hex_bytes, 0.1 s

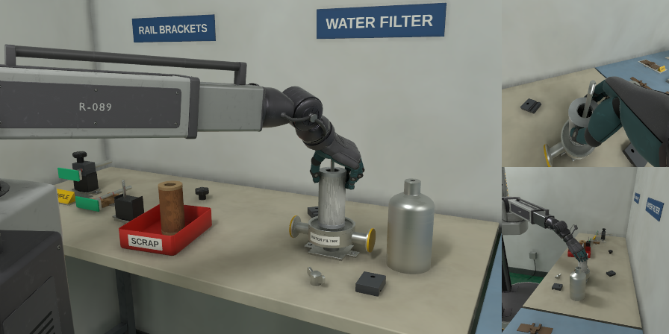R 170 311 1066, -11 87 47, 98 3 18, 53, tips 16 12 123, 21 80 123, 4 81 123, -12 74 120, -27 74 108. Camera 1286, -1 26 97, 100 3 0

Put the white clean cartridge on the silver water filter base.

7F77FF80B800800800972800800800800800800800800800800800800800800800
